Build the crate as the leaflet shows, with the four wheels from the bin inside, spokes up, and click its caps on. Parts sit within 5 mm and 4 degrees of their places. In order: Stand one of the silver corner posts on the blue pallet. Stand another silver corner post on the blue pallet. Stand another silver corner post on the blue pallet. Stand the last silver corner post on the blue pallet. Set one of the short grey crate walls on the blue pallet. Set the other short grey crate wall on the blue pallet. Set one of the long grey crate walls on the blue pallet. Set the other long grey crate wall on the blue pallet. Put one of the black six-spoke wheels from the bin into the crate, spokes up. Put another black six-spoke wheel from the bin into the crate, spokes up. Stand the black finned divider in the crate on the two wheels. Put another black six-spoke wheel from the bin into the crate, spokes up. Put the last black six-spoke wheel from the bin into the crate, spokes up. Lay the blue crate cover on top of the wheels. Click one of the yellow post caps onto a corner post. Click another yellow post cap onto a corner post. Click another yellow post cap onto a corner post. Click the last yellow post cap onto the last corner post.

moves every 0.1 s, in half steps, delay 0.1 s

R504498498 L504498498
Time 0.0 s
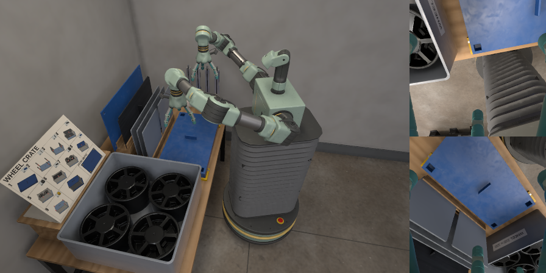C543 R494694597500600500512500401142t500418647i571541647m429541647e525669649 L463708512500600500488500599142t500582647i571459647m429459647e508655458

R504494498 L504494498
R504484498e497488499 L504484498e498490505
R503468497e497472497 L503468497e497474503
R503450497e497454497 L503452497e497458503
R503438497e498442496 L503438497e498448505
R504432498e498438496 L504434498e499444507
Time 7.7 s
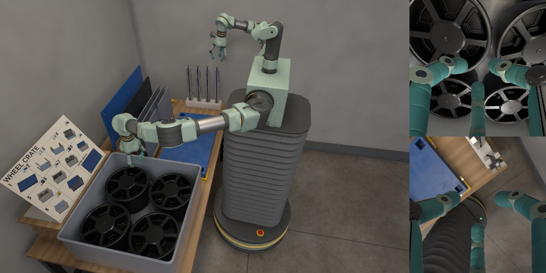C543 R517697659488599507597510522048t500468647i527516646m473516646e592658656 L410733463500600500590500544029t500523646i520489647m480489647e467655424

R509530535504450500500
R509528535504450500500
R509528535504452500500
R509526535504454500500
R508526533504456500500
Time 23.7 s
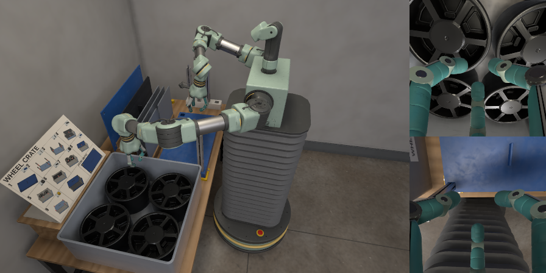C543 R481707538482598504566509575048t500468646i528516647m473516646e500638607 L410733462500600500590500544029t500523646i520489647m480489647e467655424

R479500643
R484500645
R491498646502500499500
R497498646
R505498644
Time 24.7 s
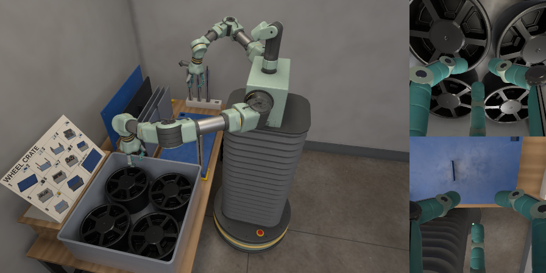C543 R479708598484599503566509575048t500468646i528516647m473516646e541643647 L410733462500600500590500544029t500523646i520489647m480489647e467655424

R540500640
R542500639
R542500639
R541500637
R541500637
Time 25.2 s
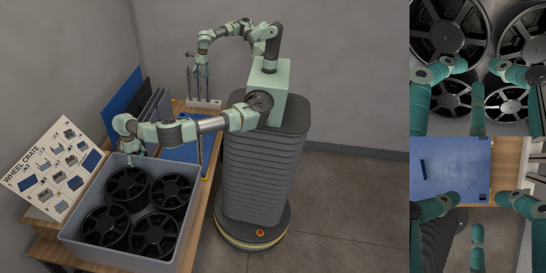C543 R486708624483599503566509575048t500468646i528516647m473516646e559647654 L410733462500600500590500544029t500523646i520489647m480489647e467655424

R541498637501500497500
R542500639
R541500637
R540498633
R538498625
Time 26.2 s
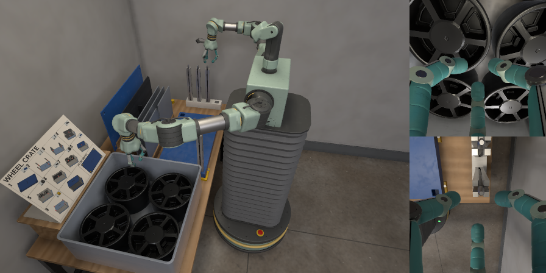C543 R500709675485599503566508575048t500468646i528516647m473516646e579654657 L410733463500600500590500544029t500523646i520489647m480489647e467655424

hold
hold
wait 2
R502496495
R501494493
hold
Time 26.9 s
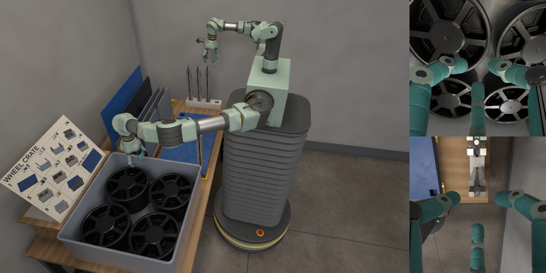C543 R500709675485599503566508575048t500468646i528516647m473516646e579654657 L410733463500600500590500544029t500523646i520489647m480489647e467655424

hold
hold
R501516497500498500500
R501538497
R499568498
R499586498e489514500
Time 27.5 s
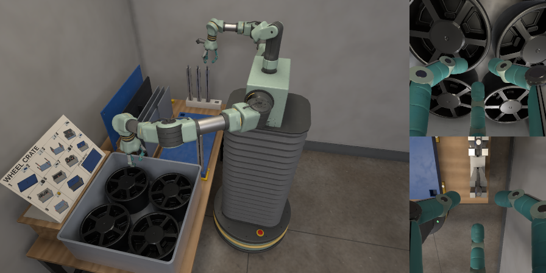C543 R500711674485599503565508575048t500468646i528516647m473516646e579655657 L410733462500600500590500544029t500523646i520489647m480489647e467655424

R499594498
R499590498
R501576497
R502556499
R502532499
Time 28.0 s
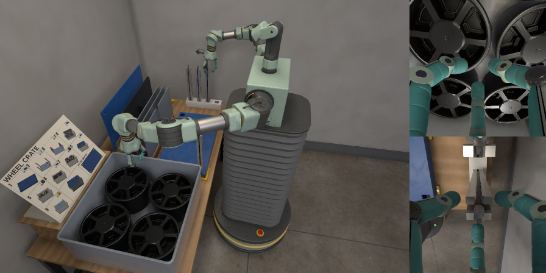C543 R500731674485599503565508575048t500468646i528516647m473516646e576659657 L410733463500600500590500544029t500523646i520489647m480489647e467655424

hold
hold
hold
hold
Rt500504500i495498500m504498500
hold
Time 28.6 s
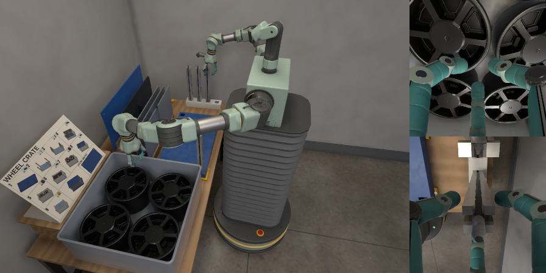C543 R500734675485599503565508575046t500469646i527515647m473516646e576660657 L410733462500600500590500544029t500523646i520489647m480489647e467655424

Rt500504500i496498500
Rt500504500i496497500m504498500
Rt500504500i496497500m504498500
Rt500504500i496497500m504498500
Rt500499500i499500500m504498500
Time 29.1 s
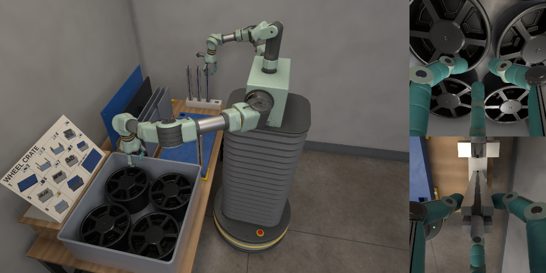C543 R500734675485599503565508575034t500475647i521512647m479512646e576660657 L410733462500600500590500544029t500523646i520489647m480489647e467655424

Ri500500499m504498500
Rm504498500
Rm504497500
Rm504497500
Rm504497500
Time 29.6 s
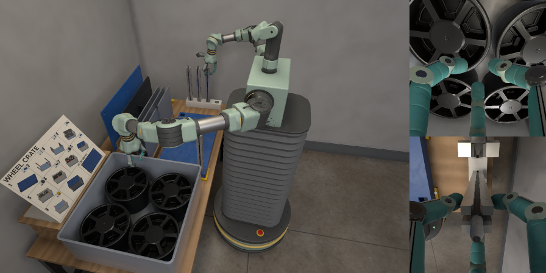C543 R500734675485599503565508575031t500473646i522513646m485509646e576660657 L410733462500600500590500544029t500523646i520489647m480489647e467655424

Rm504498500
Rm504498500
Rm505497500
Rm505497500
Rm505497500
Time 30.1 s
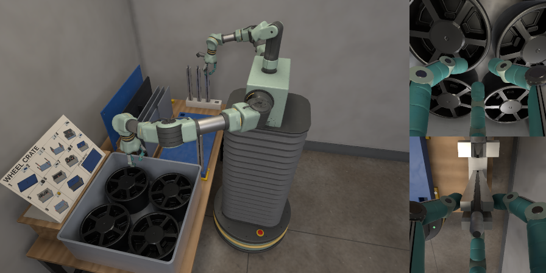C543 R500734675485599503565508575027t500473646i522513646m490506647e576660657 L410733462500600500590500544029t500523646i520489647m480489647e467655424

Ri501500500m505497499
hold
Rt500512496i486492494m514492490
Rt500523489i472484483m526485478
Rt500530483i464479473m531482468
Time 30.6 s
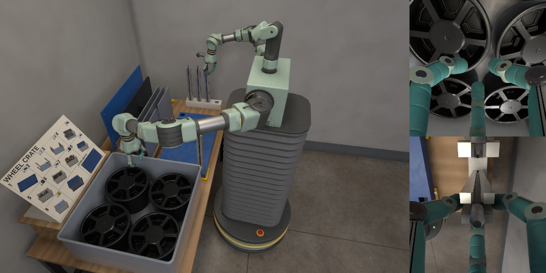C543 R500734675485599503565508575017t500476645i519512645m498501644e576660657 L410733462500600500590500544029t500523646i520489647m480489647e467655424

R503482497t500528484i467479474m529484471
R503456497i468478475m527485473
R501422497i470477475
R501392497
R497376484
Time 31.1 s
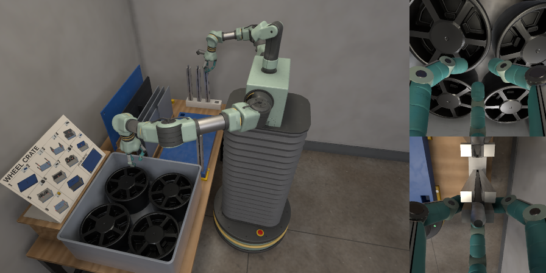C543 R500725675485599503565508575014t500477645i517513645m499500643e578658657 L410733463500600500590500544029t500523646i520489647m480489647e467655424

R490378463
R477402434
R464440404i470475475m526485474e465468496
R454472383e452474495
R451490371e442474493
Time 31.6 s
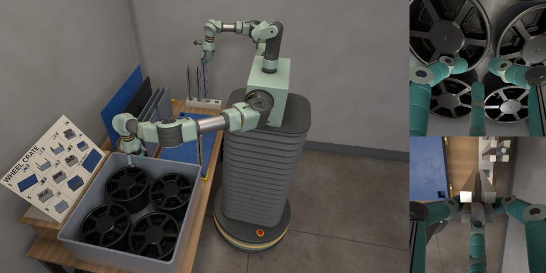C543 R494708661485599503565508575014t500477645i517513645m499500643e574652657 L410733463500600500590500544029t500523646i520489647m480489647e467655424

R449494367e432478491
R449496367e424478488
R449496367499500503500i471474475m526486475e418478484
R449496367e412480480
R451496366e408482475
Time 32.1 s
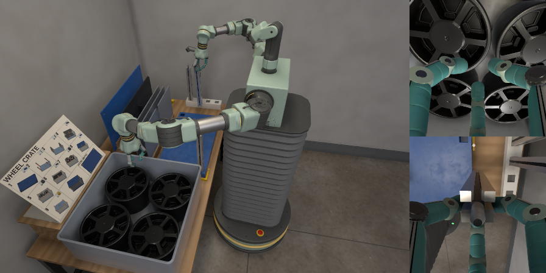C543 R483708634484599504565508575014t500477645i517512645m499500643e560647654 L410733462500600500590500544029t500523646i520489647m480489647e467655424

R449496367e400480468
R450496369
R450496369
R450496369t500528484i471473474m525487476
R452496368
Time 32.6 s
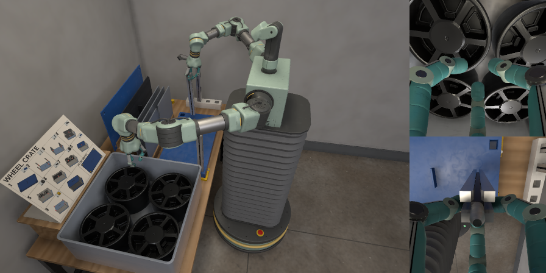C543 R472708607484599503565508575014t500477645i517512645m499500643e539643646 L410733462500600500590500544029t500523646i520489647m480489647e467655424

R450496369
R450496369499500503500
R450496369
R450496369m524488477
R450496369
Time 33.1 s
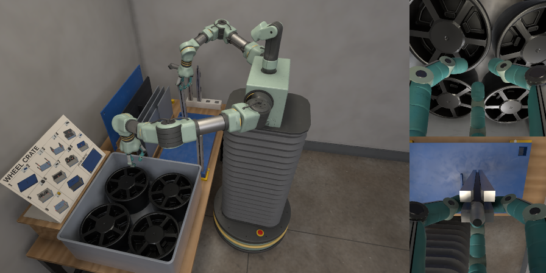C543 R461708580484599503565508575014t500477645i517512645m499500643e517642631 L410733462500600500590500544029t500523646i520489647m480489647e467655424

R451496371
R451498371501500502500t500529483i471472473m524488478
R451496371
R451496371
R451496371
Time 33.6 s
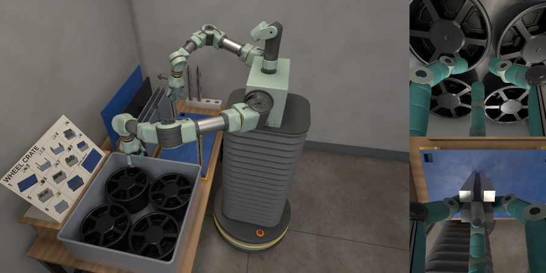C543 R451709556484599504565508575014t500477645i518512645m499500643e503642613 L410733462500600500590500544029t500523646i520489647m480489647e467655424

R452496373499500503500m523489479
R452496373
R452496373
R452496373
R456510382i472471472m523489480
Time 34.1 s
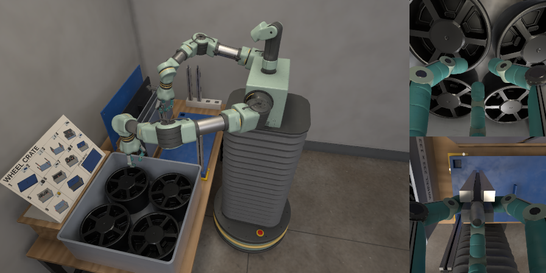C543 R439709526484599504565508575014t500477645i518512645m499500643e490643581 L410733462500600500590500544029t500523646i520489647m480489647e467655424

R463536398
R474556428
R487562460m522490481
R496548486
R502526499
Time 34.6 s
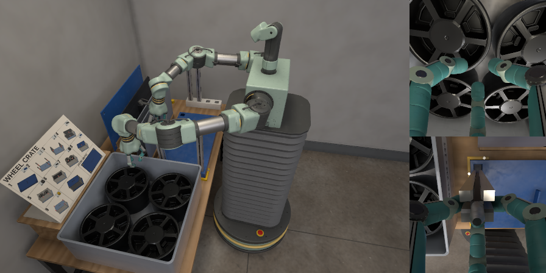C543 R433719511483599504565508575014t500477645i518512645m500500643e487651564 L410733462500600500590500544029t500523646i520489647m480489647e467655424

hold
R505498502499498503500
Rt500529482i472470472m521490482
hold
R503496501501500502500
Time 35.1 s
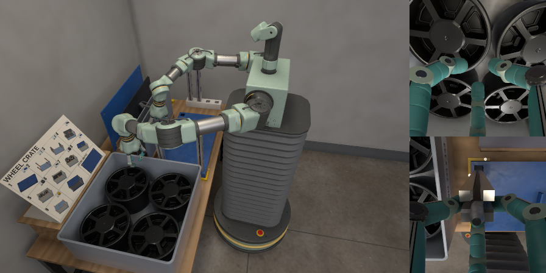C543 R433720511482598503565509576014t500477645i518512645m500500643e487652564 L410733462500600500590500544029t500523646i520489647m480489647e467655424

Rt500529483m521491483
hold
R505494502
hold
R503496503m520491484
R499500503
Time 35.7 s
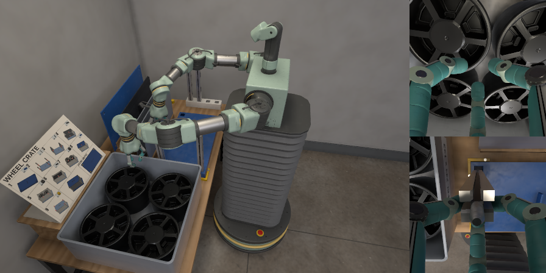C543 R433721511482598504565509576014t500477645i518512645m500500643e487652564 L410733462500600500590500544029t500523646i520489647m480489647e467655424

R495504504
R494506505
R494506507
R494506507i472469471m519492485
R494506507
